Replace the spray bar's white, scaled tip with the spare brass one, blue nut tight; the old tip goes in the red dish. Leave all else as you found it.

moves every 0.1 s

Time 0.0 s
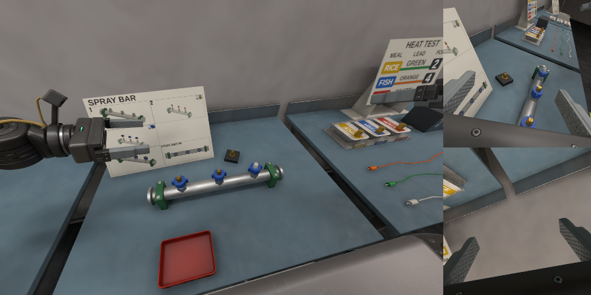C545 R602541329486554583401490490110e637501213 L454562323585528545548497412110e359583262 E488545

hold
R500499500 L500499500
R500495500e500495500 L500495500e500495500
R500490500e500490500 L500490500e500490500
R500485500e500485500 L500485500e500485499
R500481500e500481500 L500481500e500481500
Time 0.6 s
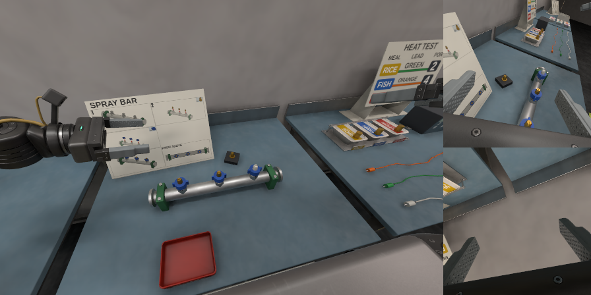C545 R602541329486554583401490490110e636501213 L454561323585528545548497412110e359583263 E488545

R500477500e499478499 L500477500e500478501
R500473500e498477498 L500474500e500475502
R500475499e499478499 L500476500e500477501
R500477499e500478499 L500477499e500477500
R500479500e501478500 L500478499e500478500
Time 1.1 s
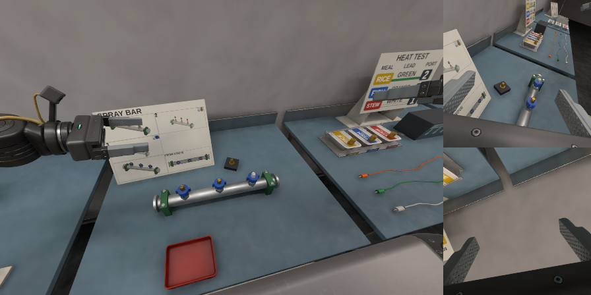C545 R602539329486554583401490490110e636501213 L454560323585528545548497412110e359582263 E488545

R500479500e500478500 L500478500e500478500
R500478500e500478500 L500478500e500478500
R500477500e500478500 L500477500e500478500
R500478500e501478500 L500478500e500478500
R500478500e500478500 L500478500e500478500
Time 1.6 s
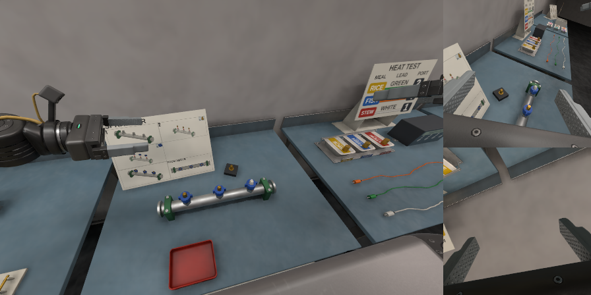C545 R602539329486554583401490490110e636501213 L454560323585528545548497412110e359582263 E488545

R500479500e500479500 L500479500e500479500
R500478500e500479500 L500478500e500479500
R500479500e501479500 L500479500e500480500
R500479500e500478500 L500479500e500479500
R500478500e500478500 L500478500e500478500
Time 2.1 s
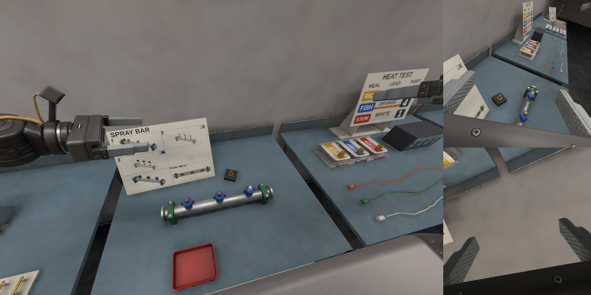C545 R602539329486554583401490490110e636501213 L454560323585528545548497412110e359582263 E488545

R500478500e500478500 L500478500e500478500
R500479500e500479500 L500479500e500479499
R500480500e500479500 L500480500e500479499
R500479500e500479500 L500479500e500479499
R500478500e500478500 L500478500e500478500
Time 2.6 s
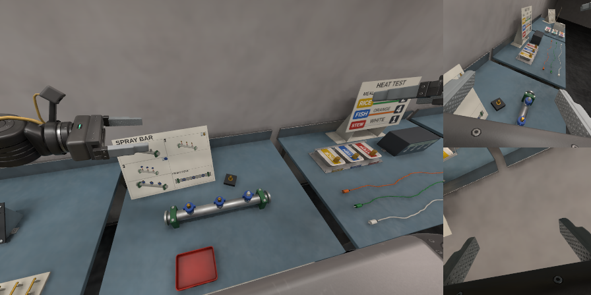C545 R602539329486554583401490490110e636501213 L454560323585528545548497412110e359582263 E488545

R500478500e500479500 L500478500e500479500
R500479500e500480500 L500479500e500480500
R500481500e501481500 L500481500e500481499
R500483500e502481501 L500484500e500483498
R500488500e503484501 L500489499e500487497
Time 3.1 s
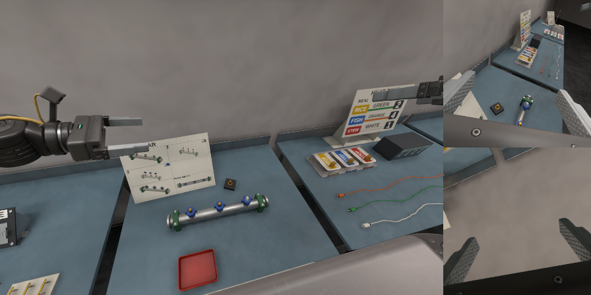C545 R602540329486554583401490490110e636501213 L454561323585528545548497412110e359582263 E488545

R500494500e502491501 L500493499
R500498500
hold
R500499500
hold
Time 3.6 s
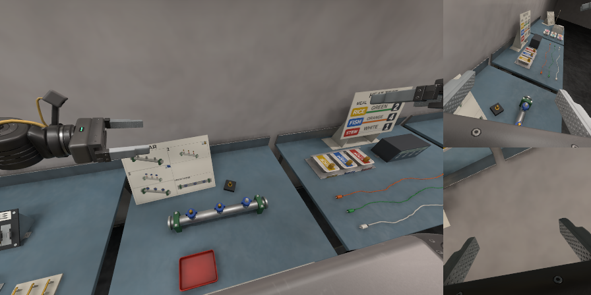C545 R602541329486554583401490490110e637501213 L454562323585528545548497412110e359583262 E488545

hold
B497500498
B486500492
L500499499 B471500483
B457501475
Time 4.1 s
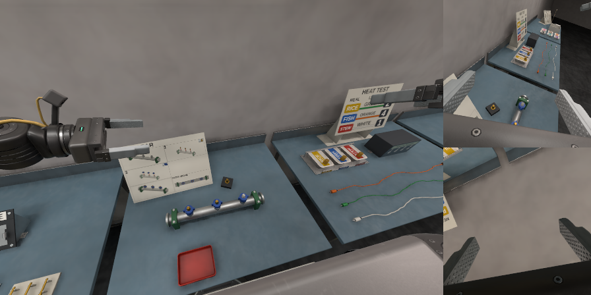C546 R602541328487555583401490490110e637501214 L454562322585528545548496412110e359583260 E488545

B448502469
R504497489 L504496491 B444502467
B447501470
R498500503 L498501503 B455501475
R495501508 B468501482
